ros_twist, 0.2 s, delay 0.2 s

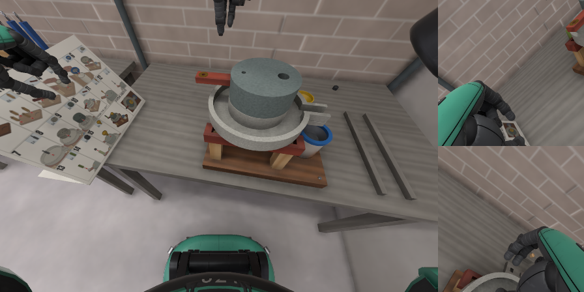R 593 -10 352, -2 -1 -100, 97 -25 -1, 40, tips 15 19 125, 24 75 126, 6 74 125, -10 40 66, -22 39 59. L 447 330 292, 24 -11 -97, -88 41 -26, 13, tips 15 -27 124, 15 -68 125, 7 -43 74, -10 -40 66, -22 -39 59. Base. Head 0 42. Camera 182 1 466, 56 0 -83, 0 -100 0

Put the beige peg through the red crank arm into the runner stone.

right_twist: {linear: {x: 0.000, y: 0.000, z: 0.000}, angular: {x: 0.00, y: 0.00, z: 0.00}}
right_gripper: {position: 0.040}
right_thumb: {thumb_x: 0.000, thumb_y: 0.000, thumb_z: 0.000}
right_index: {index_x: 0.000, index_y: 0.000, index_z: 0.000}
right_middle: {middle_x: 0.000, middle_y: 0.000, middle_z: 0.000}
right_ring: {ring_x: 0.000, ring_y: 0.000, ring_z: 0.000}
right_little: {little_x: 0.000, little_y: 0.000, little_z: 0.000}
left_twist: {linear: {x: 0.000, y: 0.000, z: 0.000}, angular: {x: 0.00, y: 0.00, z: 0.00}}
left_gripper: {position: 0.014}
left_thumb: {thumb_x: 0.000, thumb_y: 0.000, thumb_z: 0.000}
left_index: {index_x: 0.000, index_y: 0.000, index_z: 0.000}
left_middle: {middle_x: 0.000, middle_y: 0.000, middle_z: 0.000}
left_ring: {ring_x: 0.000, ring_y: 0.000, ring_z: 0.000}
left_little: {little_x: 0.000, little_y: 0.000, little_z: 0.000}
cmd_vel: {linear: {x: 0.162, y: -0.032}, angular: {z: -0.24}}
head: {pan: 0.00, tilt: 0.00}
